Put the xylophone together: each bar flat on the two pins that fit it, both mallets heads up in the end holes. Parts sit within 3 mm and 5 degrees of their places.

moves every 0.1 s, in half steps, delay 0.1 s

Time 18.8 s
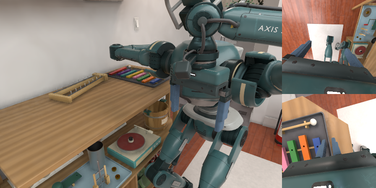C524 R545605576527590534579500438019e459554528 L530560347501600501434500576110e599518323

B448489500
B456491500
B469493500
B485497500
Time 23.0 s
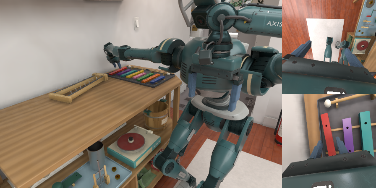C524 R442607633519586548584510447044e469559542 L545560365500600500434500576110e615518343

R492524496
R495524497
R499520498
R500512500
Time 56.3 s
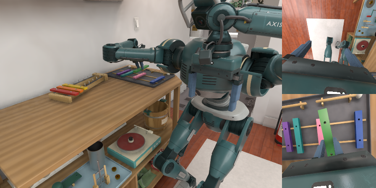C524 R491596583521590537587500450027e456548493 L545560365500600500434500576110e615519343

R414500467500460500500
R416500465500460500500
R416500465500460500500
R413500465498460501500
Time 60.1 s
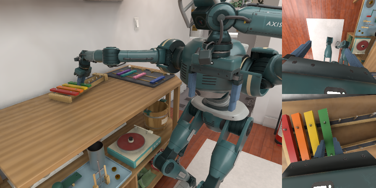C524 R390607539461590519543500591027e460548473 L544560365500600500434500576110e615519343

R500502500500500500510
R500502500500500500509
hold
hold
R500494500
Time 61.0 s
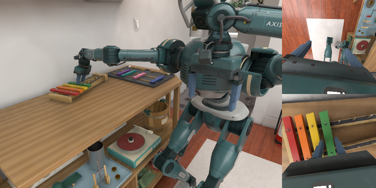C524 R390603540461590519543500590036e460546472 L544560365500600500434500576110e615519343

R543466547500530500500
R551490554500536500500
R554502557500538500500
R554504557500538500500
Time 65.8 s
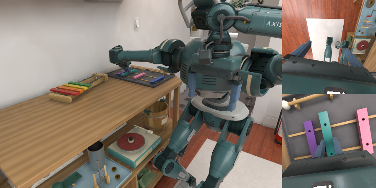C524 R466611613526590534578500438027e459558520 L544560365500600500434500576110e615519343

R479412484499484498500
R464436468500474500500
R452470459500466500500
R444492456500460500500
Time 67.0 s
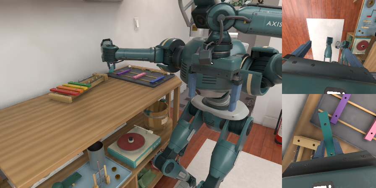C524 R437596589498590543600499506027e455549493 L544560365501600500434500576110e615518343

R444500450500460500500
R444500450500460500500
R443500451500460500500
R444500450498460501500
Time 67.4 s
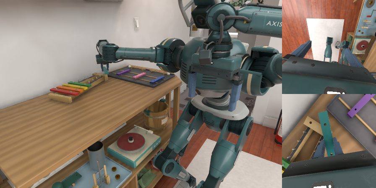C524 R425596578486590541594499535027e457547486 L544560365500600500434500576110e615518343

R444498450498460501500
R443498448501460502500
R443500448501460502500
R445500447500460500500
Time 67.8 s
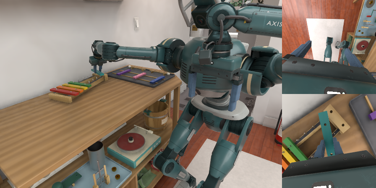C524 R413596568474590535580499560027e458544481 L544560365500600500434500576110e615518343

R447500450500460500500
R446500449498460501500
R446500449498460501500
R451502452500464500500
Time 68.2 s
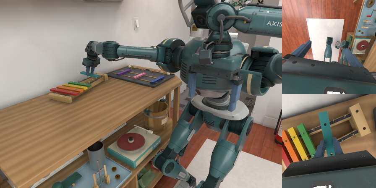C524 R402596557466590526559499581027e459542478 L544560365500600500434500576110e615518343

R456506458500468500500
R474516474498480501500
R491520492
R500516500500500500500
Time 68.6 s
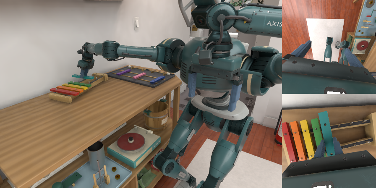C524 R394598550461590519543500591027e459542479 L544560365500600500434500576110e615518343

R500508500
hold
hold
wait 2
R501508502
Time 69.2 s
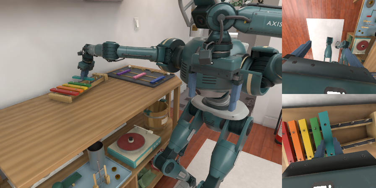C524 R394600550461590519543499590027e458543479 L544560365500600500434500576110e615518343

R503516503
R503522503
R501524502
R500526500
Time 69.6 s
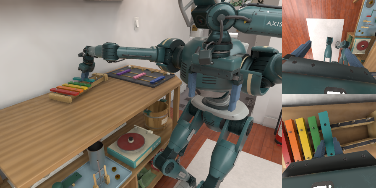C524 R394603550461590519543499590027e458544479 L544560365500600500434500576110e615518343

R500524500
R500516500
R502506499
hold
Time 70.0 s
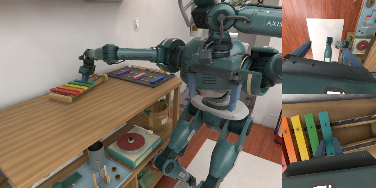C524 R394607550461590519543499590027e458547479 L544560365500600500434500576110e615518343

hold
R500500500500500500510
R500500500500502500509
hold
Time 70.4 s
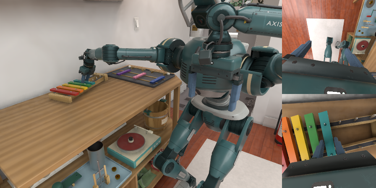C524 R395607550462590519543499590037e458547479 L544560365500600500434500576110e615518343

R499500498500500500500
R500496500
R500478500
R504456502500502500500
R527442504497510500500
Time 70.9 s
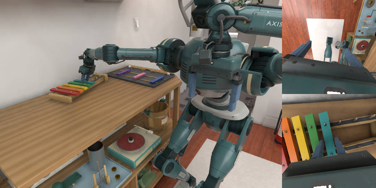C524 R395606550462590519543499590036e458546479 L544560365500600500434500576110e615518343

R552444510497520500500
R575466514496530498500
R588490517496536498500
R593502517493538498500
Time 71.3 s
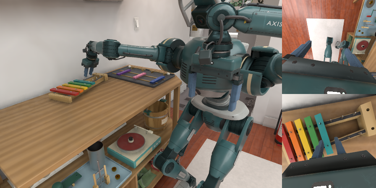C524 R404595552464591522555501584036e460540475 L545560365500600500434500576110e615518343

R593504517494538499500
R593504517496538498500
R593504517495538497503
R593504517495538497500
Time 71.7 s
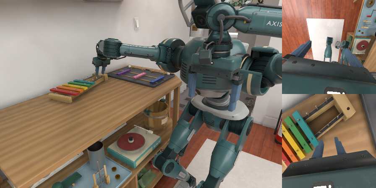C524 R424596555471592528575504566036e462538469 L544560365500600500434500576110e615518343

R593504517495536497500
R593504517495536497500
R593504517493538498500
R595504516494538499500
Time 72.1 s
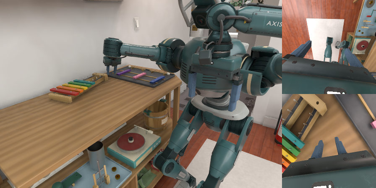C524 R444597559481593530590505543039e463538469 L544560365500600500434500576110e615518343

R594502514496538498500
R595504516495538497500
R595504516493538498500
R595504516494536499500
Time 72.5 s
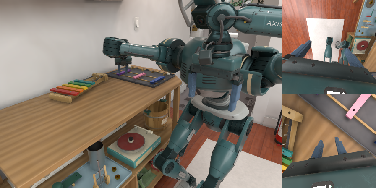C524 R464597562490595530599506516039e462537472 L544560365500600500434500576110e615518343

R594502514496536498500
R594502514495538497500
R594504514493538498500
R594504514493538498500
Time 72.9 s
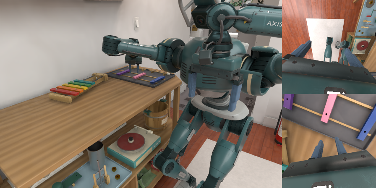C524 R484598565498596528599505489039e460536480 L544560365500600500434500576110e615518343

R594504514495536497503
R592502516496536498500
R594502514496536498500
R593504513494538499500
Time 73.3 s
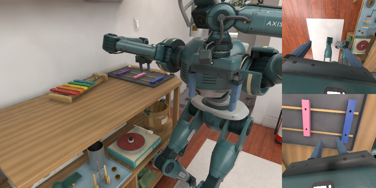C524 R503599568506597523593503463042e458536495 L544560365500600500434500576110e615518343

R586510511494536499500
R566526509496526498500
R542540507497516497500
R520544502499508498500
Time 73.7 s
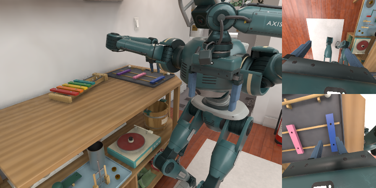C524 R521601571511598518581501441042e459537512 L545560365500600500434500576110e615518343

R506536501
R500522500
R498510501
hold
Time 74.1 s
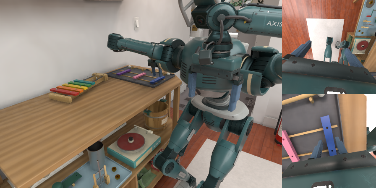C524 R523609571513598517579500438042e460538517 L544560365500600500434500576110e615518343

R500500500
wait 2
R502512499
R503524497502502499500
R502530496
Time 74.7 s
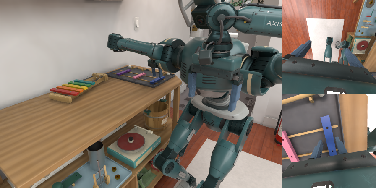C524 R523610571513598517579500438042e460538517 L544560365500600500434500576110e615518343

R500524497
R500514500
R500506500
hold
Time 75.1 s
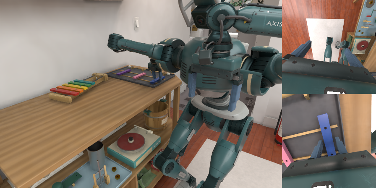C524 R524615571514598517578500438042e460538518 L544560365500600500434500576110e615518343

R500500500500500500460
R500500500500500500460
R500500500500500500462
hold
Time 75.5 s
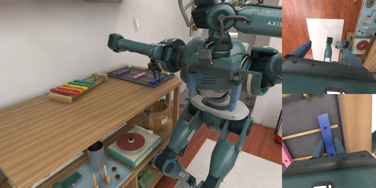C524 R524615571513598517578500438029e460538518 L544560365500600500434500576110e615518343

hold
hold
R500496500
R500476500
R498452501
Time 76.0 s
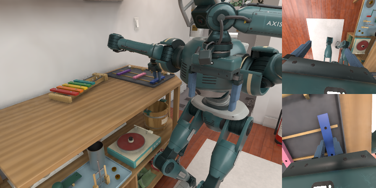C524 R524615571513598517578500438027e460538518 L544560365500600500434500576110e615518343

R490426500500494500500
R474414500500488500500
R446434497499478498500
R422464496499468498500
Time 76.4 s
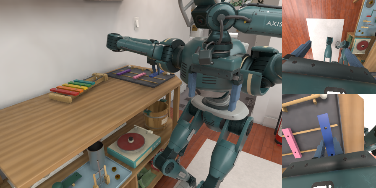C524 R521601571512598518581501441027e459537512 L545560365500600500434500576110e615518343

R410486493500464500500
R408496494500462500500
R408500494500462500500
R407500493498462501500
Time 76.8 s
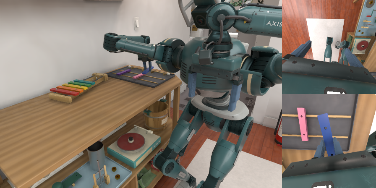C524 R504596569509598520593499462027e458535496 L544560365500600500434500576110e615518343

R407500493500462503500
R408502494501462502500
R408500494500462500500
R410500493500462500500
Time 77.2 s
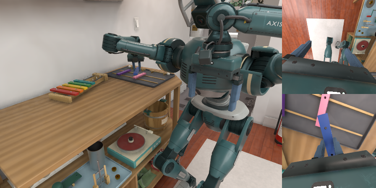C524 R484596568503598522599500490027e459535486 L544560365500600500434500576110e615518343

R410500493498462501500
R407500493498464501500
R407500493500464500500e501508489
R408500492501462502500
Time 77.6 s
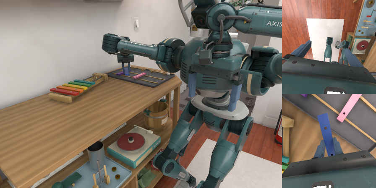C524 R465596567497598521599499517027e460535481 L544560365500600500434500576110e615518343

R410500493501462502500
R410500493498462501500
R410500493498462501500
R410500493501462502500
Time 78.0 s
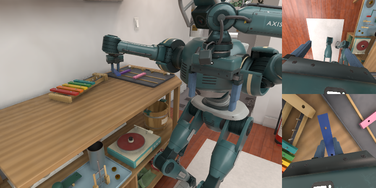C524 R445597565492598520590499543027e460536481 L544560365500600500434500576110e615518343

R408500492501462502500
R410500493500464500500
R410500493498464501500
R410498493500462503500
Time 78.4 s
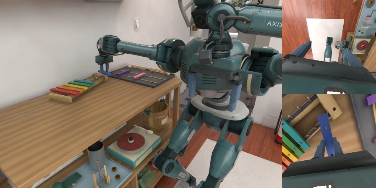C524 R426597563487598517575499566027e459536484 L544560365500600500434500576110e615518343

R408498492500462503500
R411500492500464500500
R420504493500466500500
R432508496500472503500
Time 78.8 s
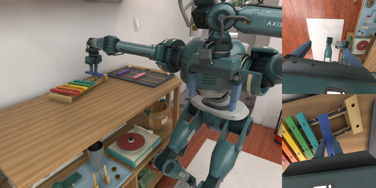C524 R407597562483598512554499584027e457538493 L544560365500600500434500576110e615518343

R459514497500484503500
R486520498
R500516500
hold
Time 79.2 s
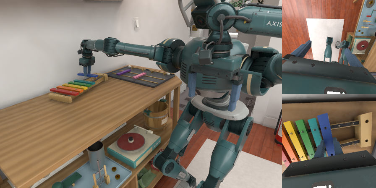C524 R397600561481598510543499590027e456541499 L544560365500600500434500576110e615518343

hold
R500500500
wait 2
R500508500
R500518500500500503500
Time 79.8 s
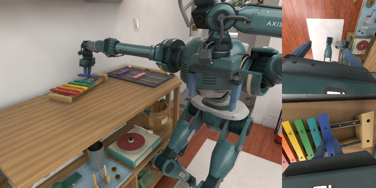C524 R397601561481598510543499590027e456542499 L544560365500600500434500576110e615518343

R500524500
R500522500
R500524500
R500526500
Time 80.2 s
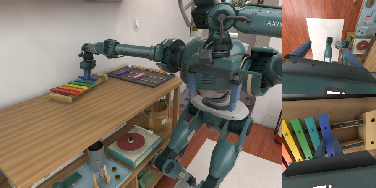C524 R397605561480597510543500590027e456543498 L544560365500600500434500576110e615518343

R500518500
hold
hold
R500500500500500500510
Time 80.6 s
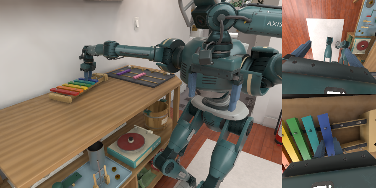C524 R397608561480597510543500590027e456545498 L545560365500600500434500576110e615518343

R500500500500500500509
hold
hold
R500488500
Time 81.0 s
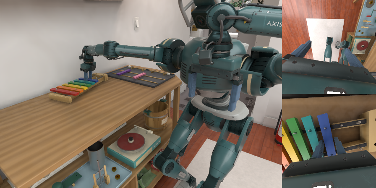C524 R398608561480598510543500590036e456545498 L544560365500600500434500576110e615518343

R500466500
R506448508500506500500
R516440520503516500500
R530454535504526499500
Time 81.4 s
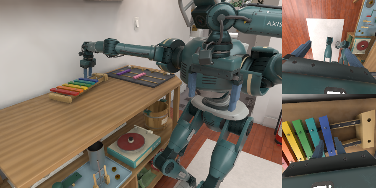C524 R398601562480597510546500589036e456542498 L544560365500600500434500576110e615518343

R537480542504532499500
R540500547504536502500
R542504549506538501500
R543502547506538501500
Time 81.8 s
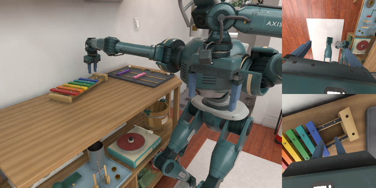C524 R406596571483597518565498576036e457540499 L544560365500600500434500576110e615518343

R542504546506538501500
R540504547506538501503
R540502547506538501500
R543502547506538501500
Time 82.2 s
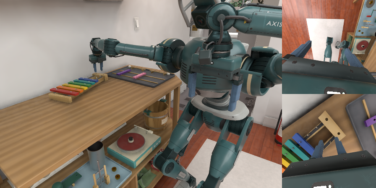C524 R415597581488596526584496555039e456542500 L544560365500600500434500576110e615518343

R545504546506536501500
R545502546506536501500
R542502546506538501500
R542502546506538501500
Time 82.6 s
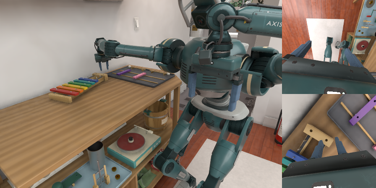C524 R424597591495595532595495530039e456545504 L544560365500600500434500576110e615518343

R544504545506536501500
R544502545506536501500
R544502545506538501500
R544502545506538501500
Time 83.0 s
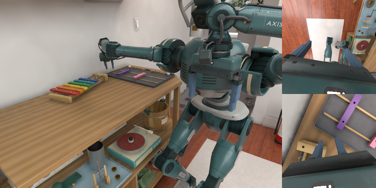C524 R433598600503593536600495503039e456548509 L544560365500600500434500576110e615518343

R545502546506538501500
R544502545506536501500
R544504545504536502500
R544504545506538501503
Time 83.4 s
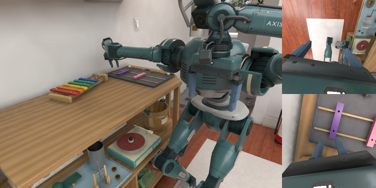C524 R442598609512592537597497476039e458550517 L544560365500600500434500576110e615518343

R544502545506538501500
R542502543506536501500
R544504542506536501500
R536516535504530502500
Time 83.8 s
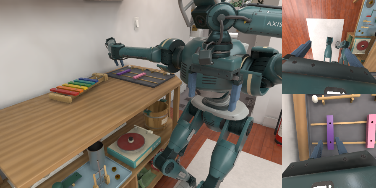C524 R451599619522591536587499451042e461553526 L544560365500600500434500576110e615518343

R526534526503522500500
R514542514503512500500
R505540506500506500500
R500530500
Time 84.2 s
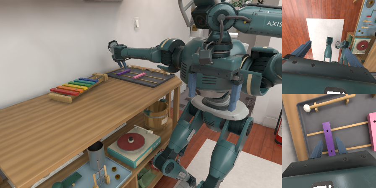C524 R456606623526590534579500439042e464556533 L544560365500600500434500576110e615518343

R500516500500500500500
hold
hold
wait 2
R497512500
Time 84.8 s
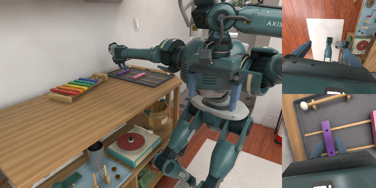C524 R456609624526590534579500438042e464557534 L544560365500600500434500576110e615518343

R494522499
R497526500
R499524498
R500514500
